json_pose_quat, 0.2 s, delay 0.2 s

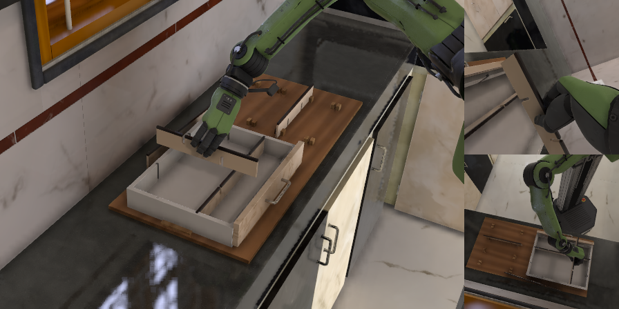R 455 -461 155, 37 -18 -91, 46 89 1, 0, tips 16 39 123, 20 55 126, 4 51 125, -13 48 121. Base. Camera 787 744 1017, -25 -78 -57, -96 27 5
{"arm": {"position": [0.455, -0.461, 0.155], "rotation": [0.204, 0.234, 0.950, -0.045], "gripper": 0.000, "thumb": [0.016, 0.039, 0.123], "index": [0.020, 0.055, 0.126], "middle": [0.004, 0.051, 0.125], "ring": [-0.013, 0.048, 0.121]}, "base": [0.000, 0.000, 0.000]}

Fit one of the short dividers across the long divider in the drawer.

{"arm": {"position": [0.458, -0.462, 0.112], "rotation": [0.203, 0.233, 0.950, -0.040], "thumb": [0.021, 0.070, 0.107], "index": [0.019, 0.032, 0.115], "middle": [0.005, 0.041, 0.119], "ring": [-0.012, 0.045, 0.119]}}
